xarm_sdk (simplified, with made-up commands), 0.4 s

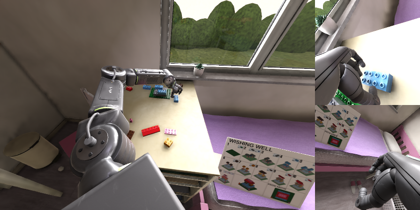R 420 -469 887, 0 0 -100, 99 14 0, 22, tips 14 15 90, 13 63 92, 5 37 62, -8 34 55, -18 33 50. L 564 493 846, 1 0 -100, -100 -7 -1, 29, tips 13 -10 91, 13 -68 92, 5 -37 62, -8 -34 55, -18 -33 50. Base. Head 55 41. Camera 101 69 1300, 43 62 -66, 82 -57 0
right.set_servo_cartesian([420.2, -468.7, 886.9, -179.8, 0.1, 98.1])
right.set_gripper_position(231)
right.move_thumb(14.1, 15.5, 90.3)
right.move_index(13.4, 63.5, 91.6)
right.move_middle(5.3, 36.5, 61.9)
right.move_ring(-8.3, 33.7, 55.5)
right.move_little(-18.2, 32.7, 49.7)
left.set_servo_cartesian([564.0, 492.6, 846.3, -179.5, -0.1, -86.0])
left.set_gripper_position(311)
left.move_thumb(13.0, -10.3, 91.2)
left.move_index(12.9, -68.1, 91.5)
left.move_middle(5.3, -36.8, 62.4)
left.move_ring(-8.4, -33.8, 55.4)
left.move_little(-18.2, -32.7, 50.1)
base.move(0.0, 0.0, 0.0)
head.move(54.9, 41.2)

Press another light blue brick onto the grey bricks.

right.set_servo_cartesian([420.1, -468.6, 886.9, -179.9, 0.1, 98.1])
right.set_gripper_position(234)
right.move_thumb(14.0, 15.4, 90.3)
right.move_index(13.1, 63.5, 91.5)
right.move_middle(5.4, 36.7, 61.4)
right.move_ring(-8.4, 33.7, 55.0)
right.move_little(-18.0, 32.7, 49.4)
left.set_servo_cartesian([563.4, 492.3, 832.2, -179.3, 0.2, -86.4])
left.set_gripper_position(204)
left.move_thumb(13.4, -16.8, 90.0)
left.move_index(13.3, -60.1, 91.3)
left.move_middle(5.3, -36.8, 62.5)
left.move_ring(-8.4, -33.8, 55.1)
left.move_little(-17.9, -32.7, 49.8)
